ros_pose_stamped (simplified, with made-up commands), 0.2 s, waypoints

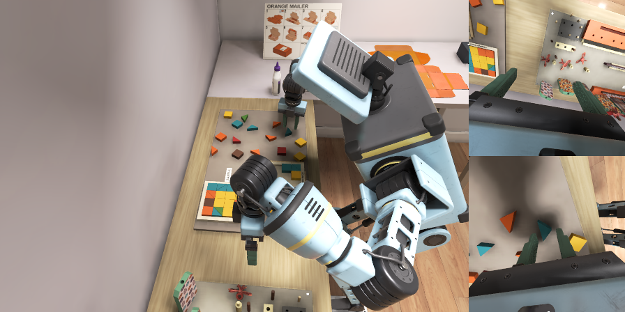R 343 -294 863, 1 0 -100, -97 23 -1, 36. L 450 435 1124, 0 0 -100, 0 100 0, 110. Base. Camera 418 873 1831, 11 -70 -70, -99 -11 -4
right_pose: {position: {x: 0.3435, y: -0.2935, z: 0.8628}, orientation: {x: -0.622, y: 0.783, z: 0.000, w: 0.004}}
right_gripper: {position: 0.0363}
left_pose: {position: {x: 0.4505, y: 0.4349, z: 1.1240}, orientation: {x: 0.001, y: -1.000, z: 0.000, w: 0.000}}
left_gripper: {position: 0.1100}
base: {forward: 0.0000, left: 0.0000, turn_left: 0.000}

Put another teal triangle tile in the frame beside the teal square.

right_pose: {position: {x: 0.3454, y: -0.2930, z: 0.8468}, orientation: {x: -0.622, y: 0.783, z: 0.000, w: 0.004}}
left_pose: {position: {x: 0.4507, y: 0.4349, z: 1.1239}, orientation: {x: 0.000, y: -1.000, z: 0.000, w: 0.000}}
